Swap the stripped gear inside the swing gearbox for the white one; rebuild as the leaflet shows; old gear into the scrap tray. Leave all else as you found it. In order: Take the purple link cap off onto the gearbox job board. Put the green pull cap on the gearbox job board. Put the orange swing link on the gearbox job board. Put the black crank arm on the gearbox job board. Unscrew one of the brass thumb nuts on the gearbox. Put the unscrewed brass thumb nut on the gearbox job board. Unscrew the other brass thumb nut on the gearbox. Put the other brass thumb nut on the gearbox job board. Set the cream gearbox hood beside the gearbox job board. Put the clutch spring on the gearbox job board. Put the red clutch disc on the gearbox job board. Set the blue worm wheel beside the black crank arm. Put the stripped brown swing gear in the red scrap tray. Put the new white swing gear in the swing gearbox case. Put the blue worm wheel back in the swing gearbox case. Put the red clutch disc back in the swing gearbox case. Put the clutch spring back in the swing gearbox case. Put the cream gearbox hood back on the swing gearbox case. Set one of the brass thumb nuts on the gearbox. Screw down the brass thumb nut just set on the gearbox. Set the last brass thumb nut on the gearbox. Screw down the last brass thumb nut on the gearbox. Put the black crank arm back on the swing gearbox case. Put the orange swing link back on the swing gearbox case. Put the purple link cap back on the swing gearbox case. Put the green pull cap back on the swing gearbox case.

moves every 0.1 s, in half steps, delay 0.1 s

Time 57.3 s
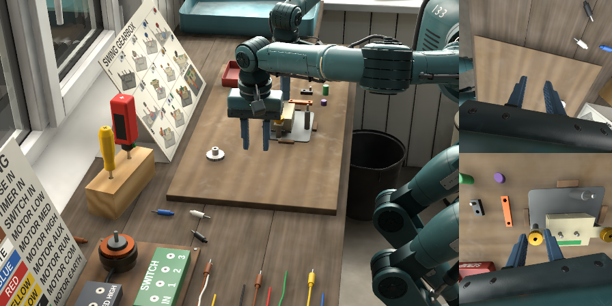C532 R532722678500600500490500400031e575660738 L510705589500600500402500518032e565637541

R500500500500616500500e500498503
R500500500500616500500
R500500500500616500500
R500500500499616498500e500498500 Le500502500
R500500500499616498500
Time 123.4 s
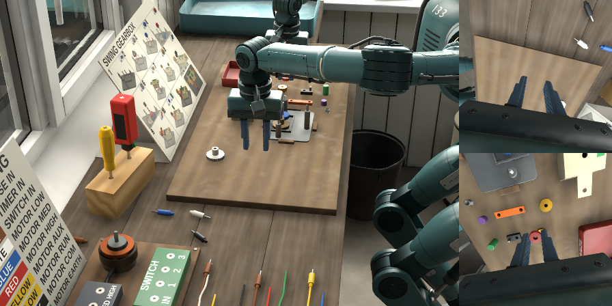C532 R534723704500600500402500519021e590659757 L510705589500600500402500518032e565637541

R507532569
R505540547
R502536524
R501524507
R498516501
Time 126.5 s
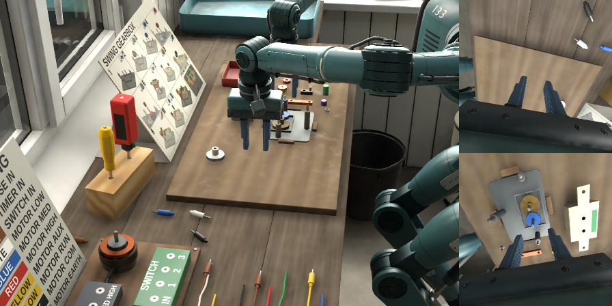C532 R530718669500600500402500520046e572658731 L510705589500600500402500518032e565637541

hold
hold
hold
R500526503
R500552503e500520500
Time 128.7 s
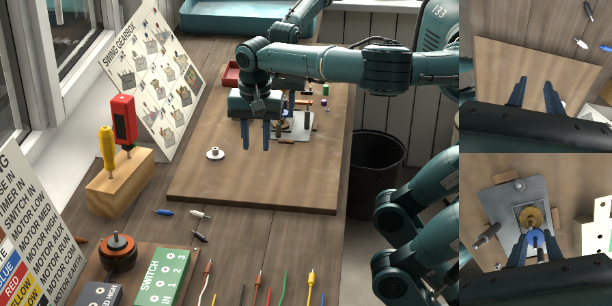C532 R529729667500600500402500520031e571663729 L510705589500600500402500518032e565637541

R500444500
R500446500
R500462500
R500482500
R500496500
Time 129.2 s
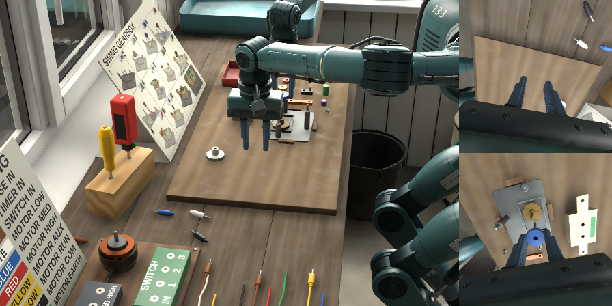C532 R529716667500600500402500520031e571657729 L510705589500600500402500518032e565637541

hold
hold
R514498530e512490527
R529496561
R540500586
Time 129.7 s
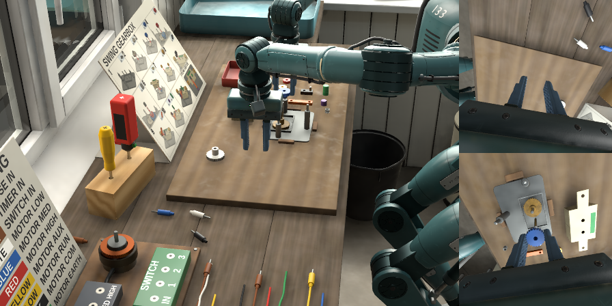C532 R531716670499600500402499520031e572656731 L510705589500600500402500518032e565637541

R547510596
R550520602
R551524603e571504584
R550526602
R547526598
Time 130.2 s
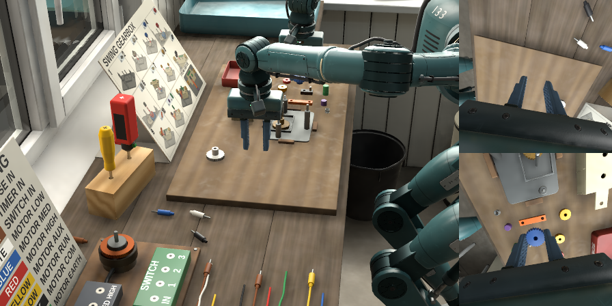C532 R544719696499600500402499520031e587657754 L510705589500600500402500518032e565638541

R545526595
R541528585
R532534564
R520540543
R509536524
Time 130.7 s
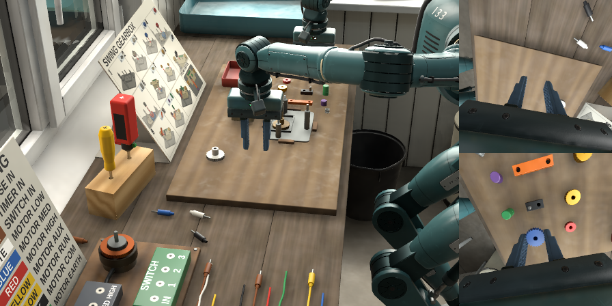C532 R554727718500600500402500520031e607661769 L510705589500600500402500518032e565638541

R504526507e504504502
R501516502e500500500
R500512500e500502500
Re500504500
hold
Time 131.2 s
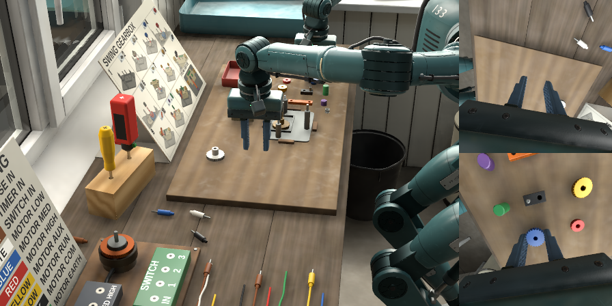C532 R555733720500600500402500520031e609663770 L510705589500600500402500518032e565637541

hold
hold
R499502498500500500510
hold
hold
R498500501
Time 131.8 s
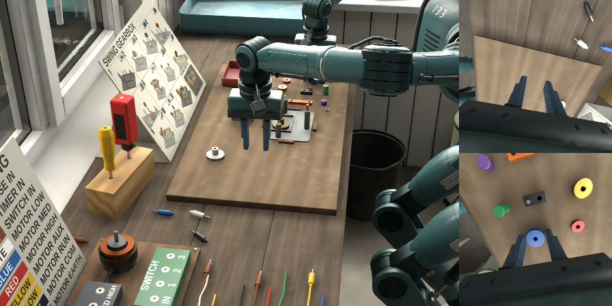C532 R555733719500600500402500520040e609663770 L510705589500600500402500518032e565637541

R500498500
R500488500
R499474498500500500491
R495460491
R491454476
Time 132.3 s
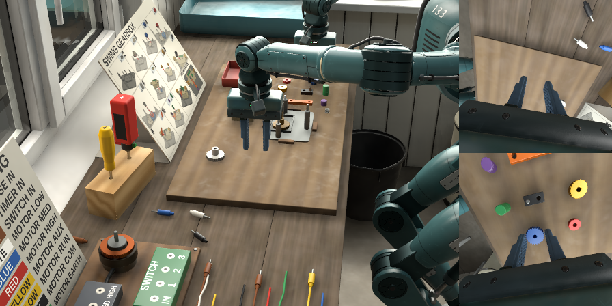C532 R555729719500600500402500520032e609662770 L510705589500600500402500518032e565637541

R480462454
R470474432e438486463
R460482414e421488448
R457484403e418488435
R456486399
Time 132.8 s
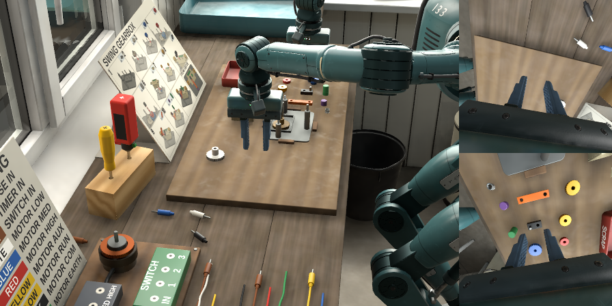C532 R547721703500600500402500520032e597658763 L510705589500600500402500518032e565637541

R456484399
R455482397
R455490397
R455496397500498500500
R456500402e452500407
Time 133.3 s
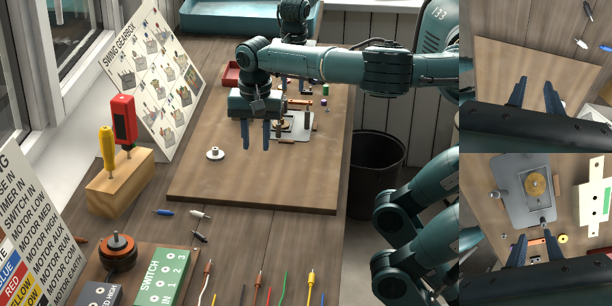C532 R535718676500600500402500520032e577657741 L510705589500600500402500518032e565638541

R462502415e463498414
R471504436e476500437 Le500496500
R484504464
hold
hold
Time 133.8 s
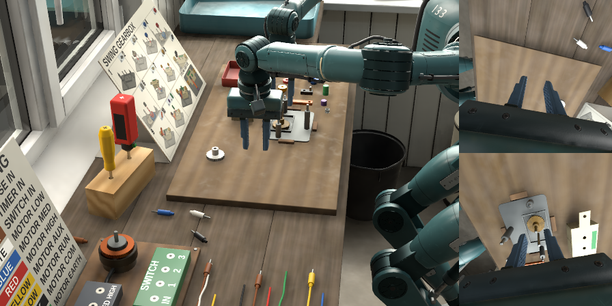C532 R528718659501600500402500519032e568657722 L510705589500600500402500518032e565637541

hold
R498526501
R498550501
R500560500
R500550500
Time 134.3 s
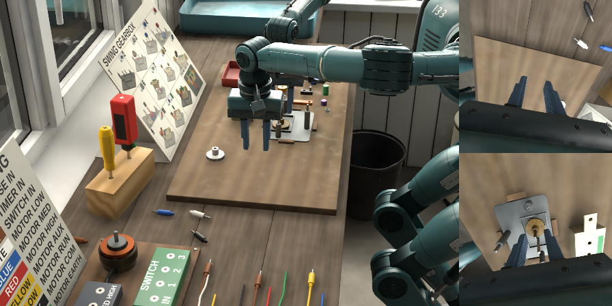C532 R528725659500600500402500519032e568661722 L510705589500600500402500518032e565637541

R500534500
R500520500
R500508500
hold
hold
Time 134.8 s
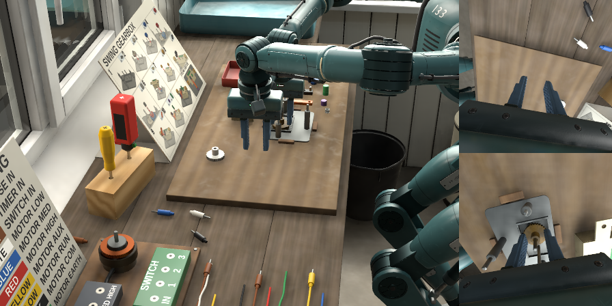C532 R528732659500600500402500519032e568665722 L510705589500600500402500518032e565637541

R500500500500500500468
hold
hold
hold
hold
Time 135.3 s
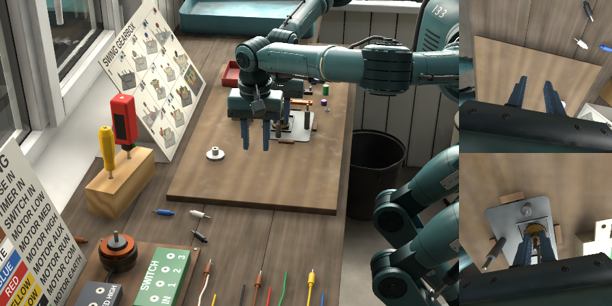C532 R528732659500600500402500519015e568665722 L510705589500600500402500518032e565637541

hold
R500492500
R500476500
R500460500
R500450500e498466504
R500446500
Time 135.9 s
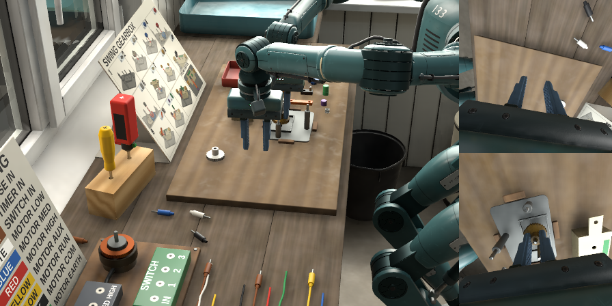C532 R528726659500600500402500519015e568663722 L510705589500600500402500518032e565637541

R501450502
R501464502
R500482500
hold
hold
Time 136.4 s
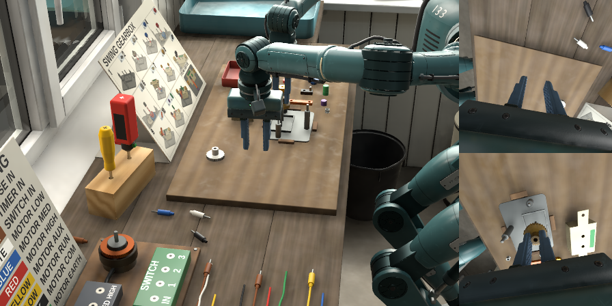C532 R528717659500600500402500519015e569657722 L510705589500600500402500518032e565637541

hold
R490496529 L485510523
R480492561 L470522545
R470492589 L458534568
R466498600 L450538577
R462504606e526498554 L446540583
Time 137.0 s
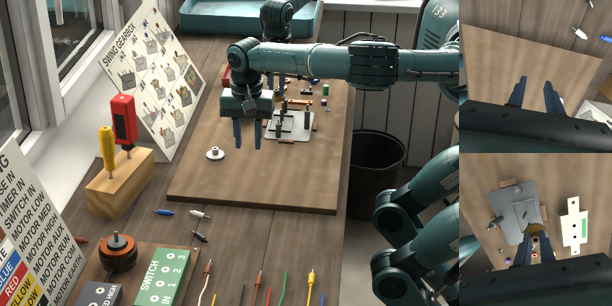C532 R524716670500600500402500519015e571657729 L504709597501600500402501518032e559638549

R462510609 L445540584501502502500
R464510607 L446540583
R464510607 L448538579
R464512607500500503500 L456532567
R464512607e516504526 L467524551
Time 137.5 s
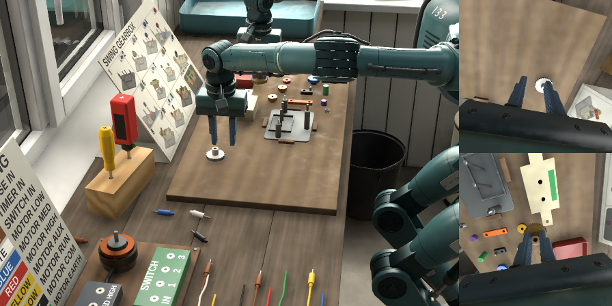C532 R515718698500600500402500519015e577658741 L490719619501600500402501519032e547647574

R464510604e510500515 L482514528
R464510602
R469510588
R476506569
R486504537
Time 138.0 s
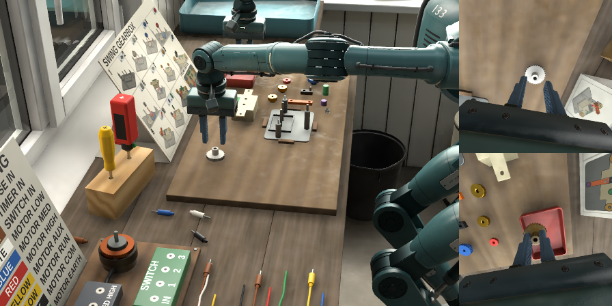C532 R506721726500600500402500519015e579660744 L486723626500600500402500519032e545652583

hold
hold
hold
hold
hold
R506528498 L500524500
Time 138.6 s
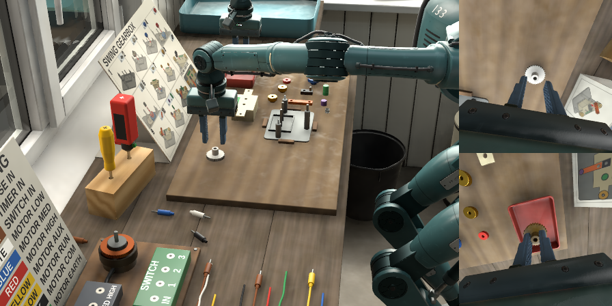C532 R504721730500600500402500519015e578661744 L486723626500600500402500519032e545652583

R510556497 L502544499
R507554496499500498500 L502542499
R502530499 L500520500500500500468
R500516500 L500508500
R500512500
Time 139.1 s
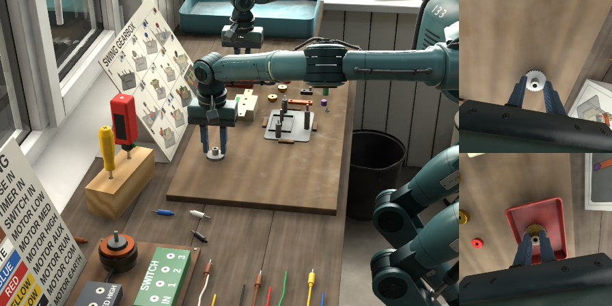C532 R506730730500600500402500519015e579665744 L486730626500600500402500519032e545655584

R500506500 L500500500
R500502500
hold
L500496500
L500484500
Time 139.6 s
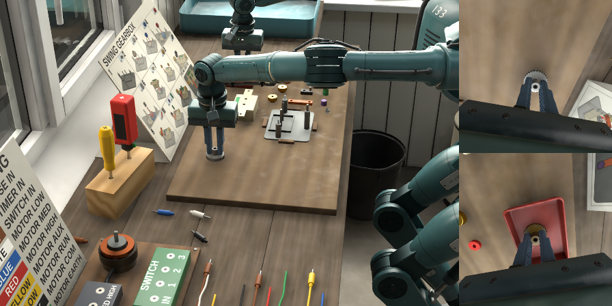C532 R506732730500600500402500519015e579666744 L486730626500600500402500519015e545656584

L500468500
L500454500
L500448500
L498448501
L500454500
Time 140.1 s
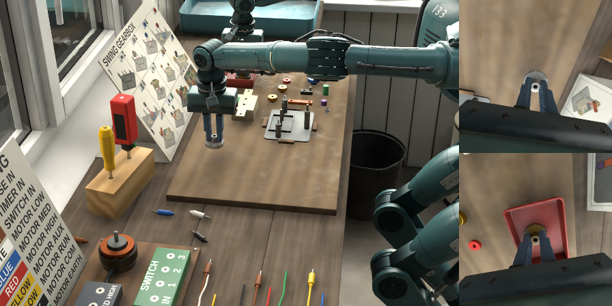C532 R506732730500600500402500519015e579666744 L486721626500600500402500519015e545651583

L500472500
hold
hold
hold
R500502500500500500512 L521502516
L543502534
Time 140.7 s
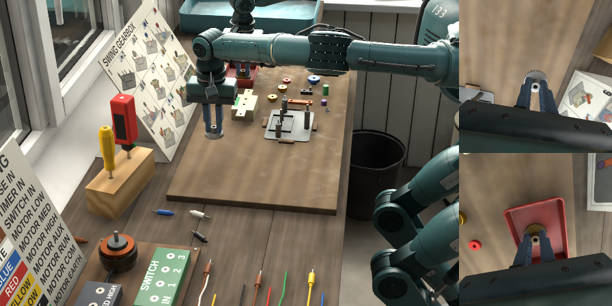C532 R506732730500600500402500519015e579666744 L486715626500600500402500519015e546648582

L561502549
R500496500 L571502555e506472501
R500482500 L579502562
R502466499500500500519 L579502562
R510458497 L579504562
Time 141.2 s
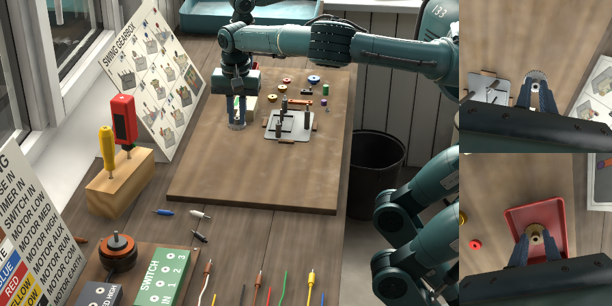C532 R506731730500600500402500519027e579666744 L502716638500600500402500519015e547642582

R523458497e520472528 L579504562
R545472492e533474543 L577502559
R565490488 L570502554
R585502484 L554502541
R598506481 L537502529
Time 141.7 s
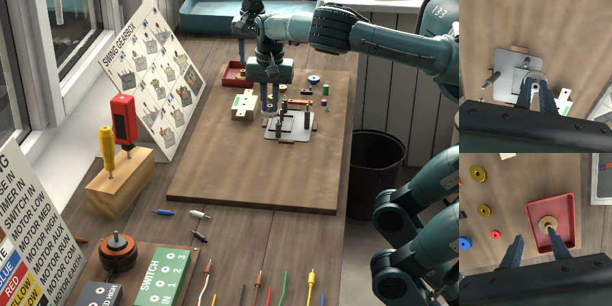C532 R515723728500600500402500519046e585660753 L522717654500600500402500519015e548638588

R606508478 L524502519
R606510478 L509502508
R606510478e560500541 L503502503
R602510479e555494535
R586508482500502500500
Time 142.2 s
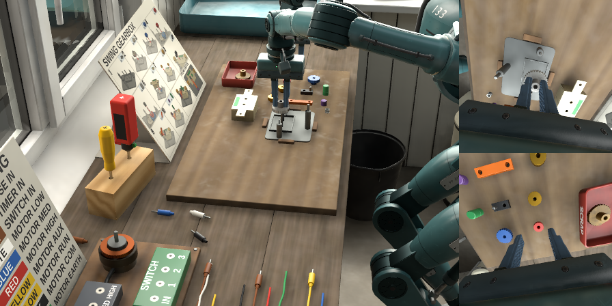C532 R541724722499600500402499519046e602661766 L527717658500600500402500519015e548637591

R564506486
R536504494500500497500
R514502499
hold
L499500498
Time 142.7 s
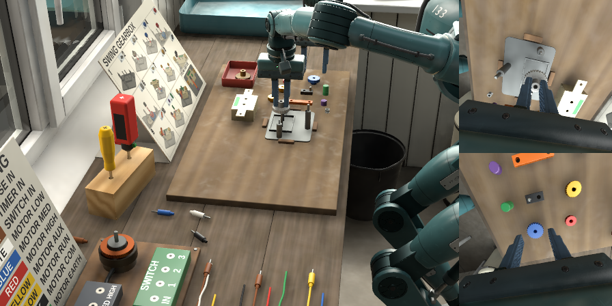C532 R555726719500600500402500519046e609660771 L527717659500600500402500519015e548637591

hold
L502496499
L503494500
L503502500
L503516500
L501534502
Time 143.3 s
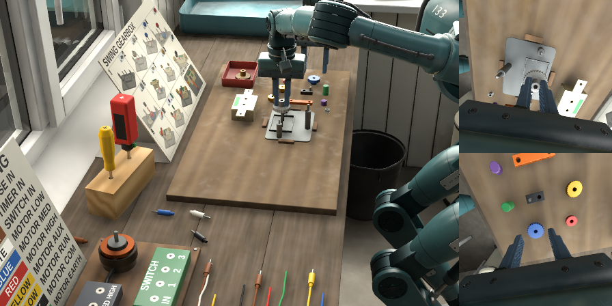C532 R555726719500600500402500519046e609660771 L528717658500600500402500519015e548637591

L500548500
L500552500
L500546500
L500530500
L500516500
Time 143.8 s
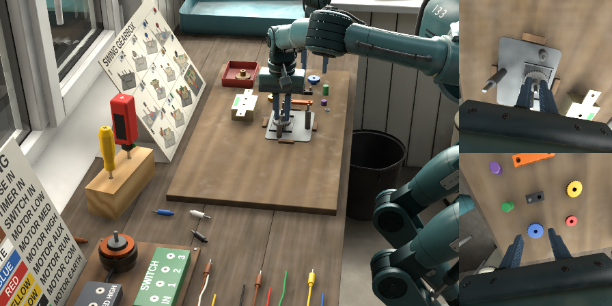C532 R555726719500600500402500519046e609660771 L528728659500600500402500519015e547643593

L500506500
hold
hold
R499524498 L500504500500500500512
R499542498
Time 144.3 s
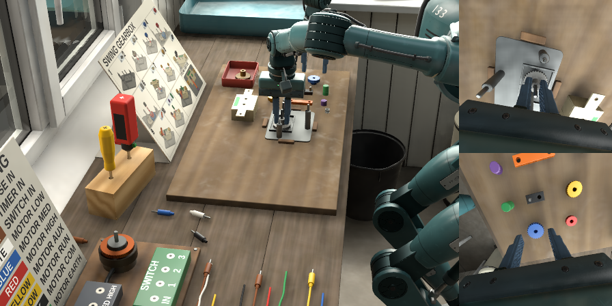C532 R555726719500600500402500519046e609660771 L528730658500600500402500519015e547644593

R500538500
R498520501500500500460 L500494500
R498508501500500500460 L500464500
R500502500500500500460 L499436498
R500500500500500500465 L497430490
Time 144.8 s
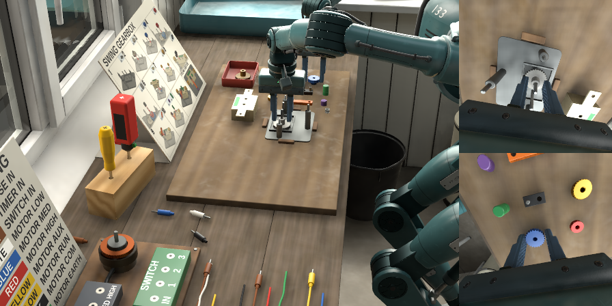C532 R555733719500600500402500519035e608663770 L528727659500600500402500519027e547642593

L495444478
R500500500 L489464458
R500498500 L482476437
R500486500 L477484418
R499474498 L474486405
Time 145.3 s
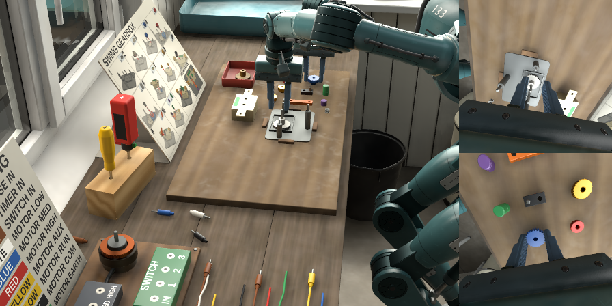C532 R555732719500600500402500519031e608663770 L525714648500600500402500519027e549635583

R497462490 L472486399e519490420
R491456479 L472486399
R481462458 L473484401
R472474440 L472486399
R464478424e431488453 L472486399e514504460
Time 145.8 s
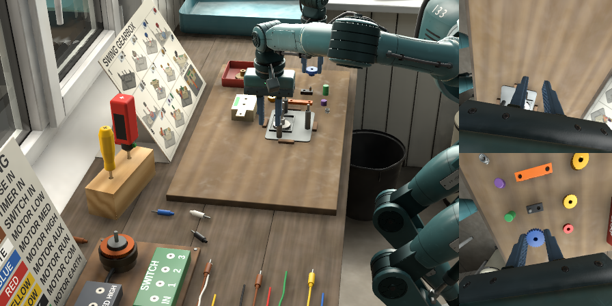C532 R552723713500600500402500519031e605660768 L518710622500600500402499519027e554634562

R457480413e425486443 L473486398e532504438
R455478407e425490437 L473484401
R455478405e428490427 L474486402
R454480406 L477488421e524512460
R454482409 L483492439e516514469
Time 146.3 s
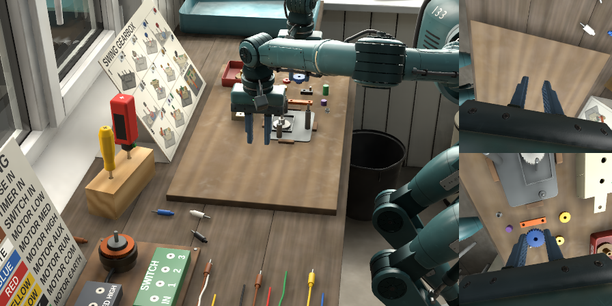C532 R541718689501600500402501519031e586657753 L511706595500600500402500519027e563636545

R456486412 L491494466
R460498416
R468502433
R478504454
R488504476
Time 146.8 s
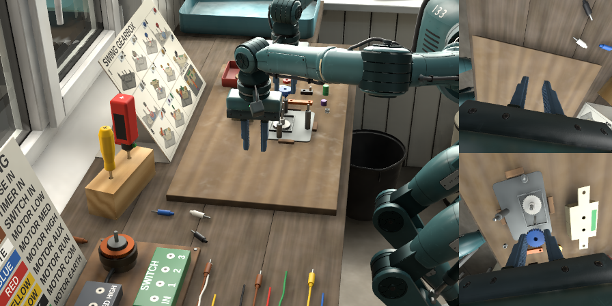C532 R531716669501600500402501519031e572656732 L509706589500600500402500519027e565638541

R494502489
R497502497
hold
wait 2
R503504500
R504508499
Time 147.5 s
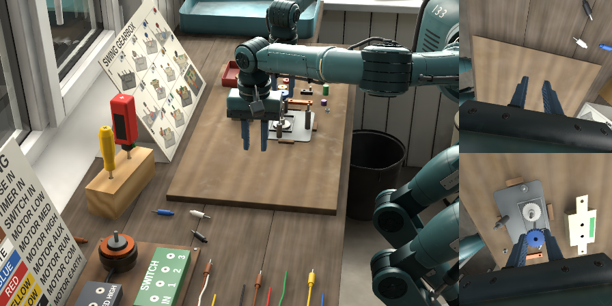C532 R529716666500600500402500519031e571657729 L509705589500600500402500519027e565638541

R503514500
R501522502
R500538500
R500552500
R500556500
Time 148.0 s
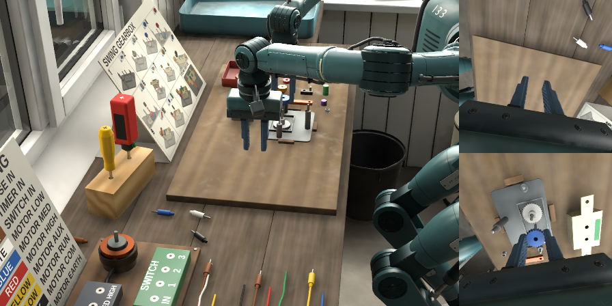C532 R530721666500600500402500519031e571659729 L509705589500600500402500519027e565638541

R500550500
R500534500
R500516500
R500506500
hold
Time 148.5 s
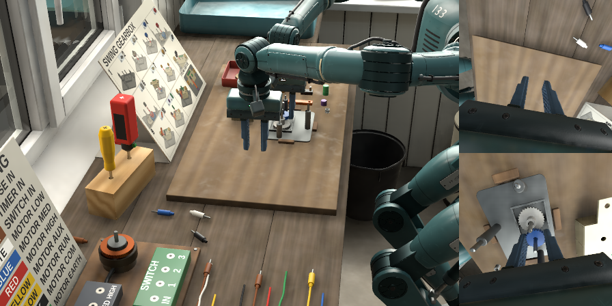C532 R530732666500600500402500519031e571665728 L509705589500600500402500519027e565638541

hold
R500502500500500500510
hold
hold
hold
R500488500
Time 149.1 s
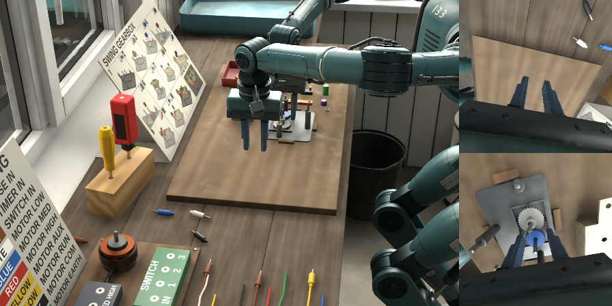C532 R530732666500600500402500519041e571665728 L509706589500600500402500519027e565638541

R500466500
R500450500
R500442500
R499446506500500500497
R501452514e507466515
